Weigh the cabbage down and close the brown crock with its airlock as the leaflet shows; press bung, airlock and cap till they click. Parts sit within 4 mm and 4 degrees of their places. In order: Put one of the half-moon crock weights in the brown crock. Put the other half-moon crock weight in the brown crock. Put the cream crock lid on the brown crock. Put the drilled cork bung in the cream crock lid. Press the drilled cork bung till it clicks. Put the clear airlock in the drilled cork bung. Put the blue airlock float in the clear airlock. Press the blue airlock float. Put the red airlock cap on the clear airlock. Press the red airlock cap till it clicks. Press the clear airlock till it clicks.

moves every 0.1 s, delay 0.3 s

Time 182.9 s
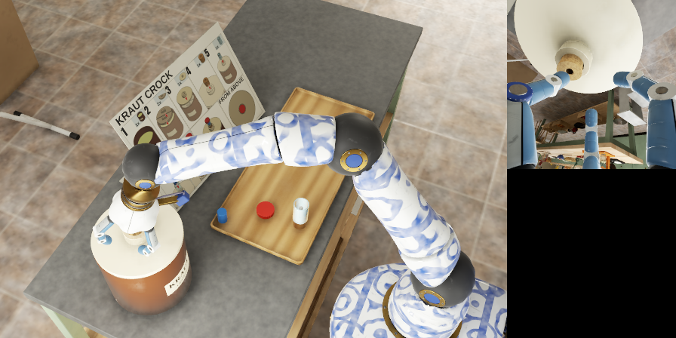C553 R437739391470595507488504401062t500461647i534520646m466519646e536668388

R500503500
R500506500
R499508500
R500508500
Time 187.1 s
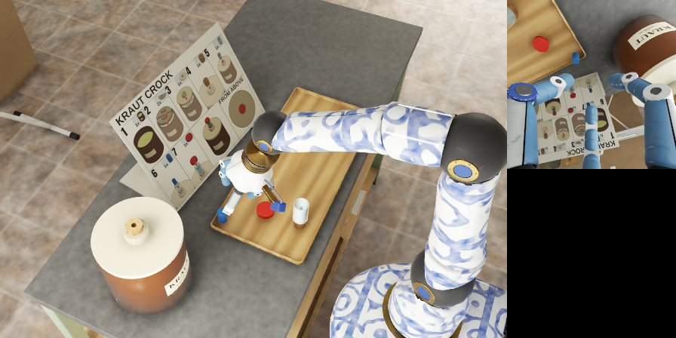C553 R493744419473595516404473496052t500466647i529517647m471517647e575651371

R537525518495530502500
R539529519495530502500
R540533521496529503500
R536532519497524503500
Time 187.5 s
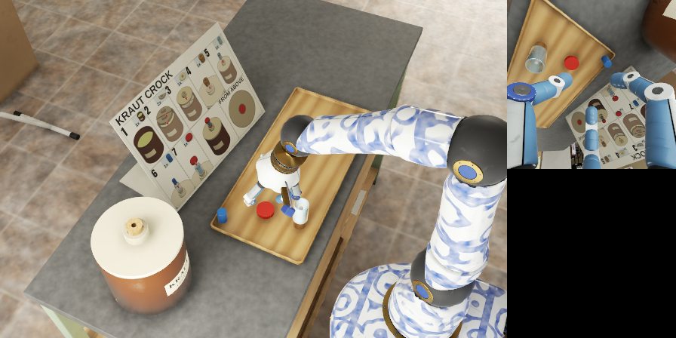C553 R509754426477595520413471540054t500465647i530518646m470518647e577650371

R530530515498519502500
R520523510499513501500
R511515505500507501500
R505507502
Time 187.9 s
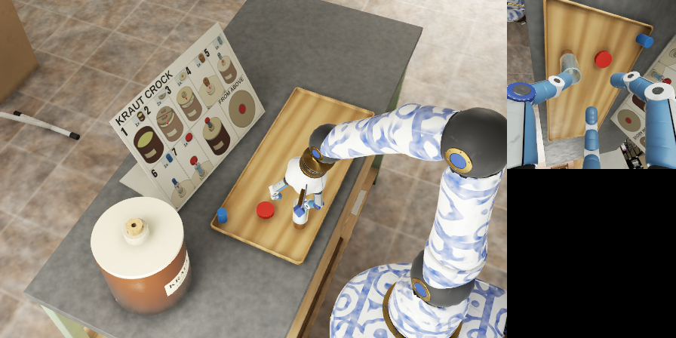C553 R524767434480595522435470570054t500464647i530518646m470518647e575651376

hold
R500500500
hold
R500501500
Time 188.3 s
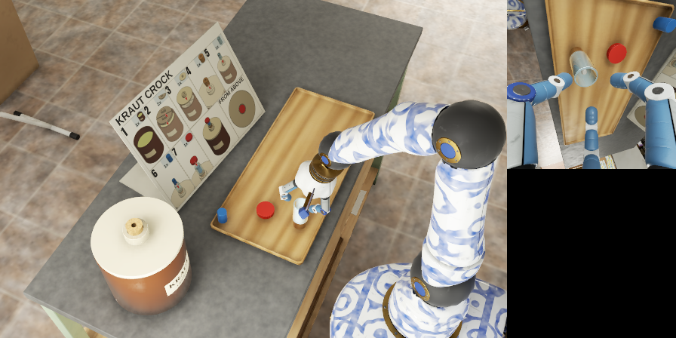C553 R527772435481595524440470574054t500464647i530518646m470518647e574652378

R500504500
R500509500
R500513500
R500516500
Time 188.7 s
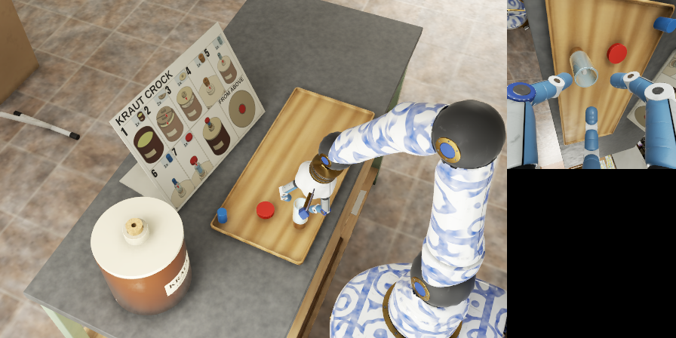C553 R527772435481595524440470574054t500464647i530518646m470518647e574652379

R500518500
R500518500
R500517499
R500517500t500503500i498499500m503498500
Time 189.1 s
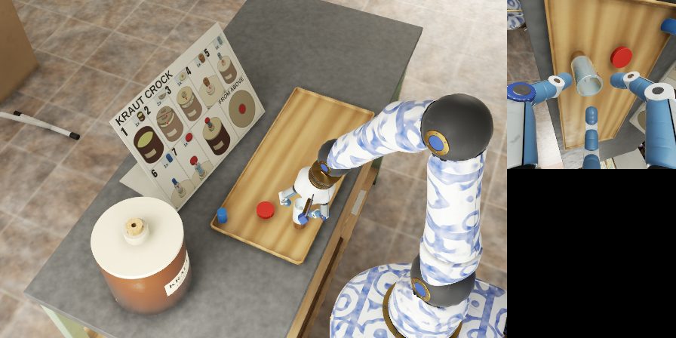C553 R527779435481595523440470574054t500464647i530518646m470518647e570653384

R500514500t500505500i496498500m505497500
R500511500t500505500
R500506499t500505500i496498500m505497500
Rt500505500i496497500m505497500
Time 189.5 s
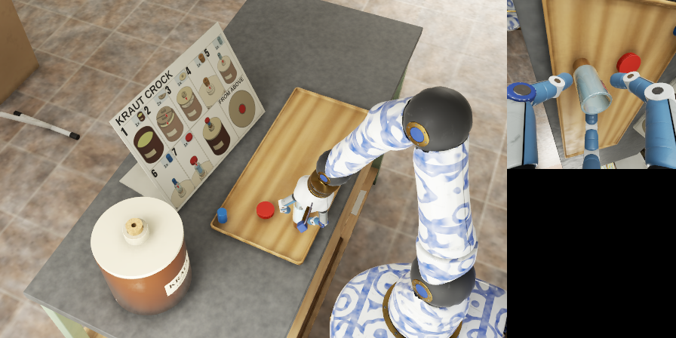C553 R527786435481595523440470574050t500467647i529517646m472516647e565656390

Rt500505500i496497500m505497500
Rt500505500i496498500m505497500
Rt500505500i496498500m505497500
Rt500507497i491495496m510494495
